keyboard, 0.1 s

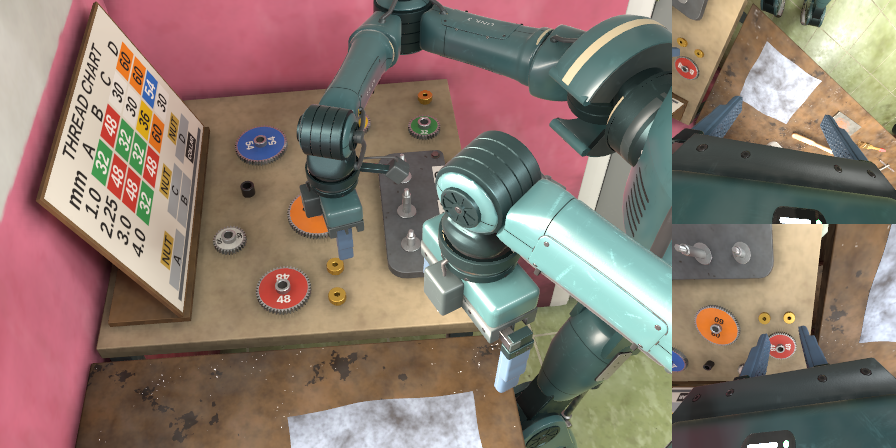R -55 839 672, 1 100 1, 25 1 -97, 41. L 83 630 385, 0 100 0, 45 0 -89, 110. Base. Camera 979, -6 77 64, 100 7 0

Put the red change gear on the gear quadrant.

R> a21 f14 w2 e1
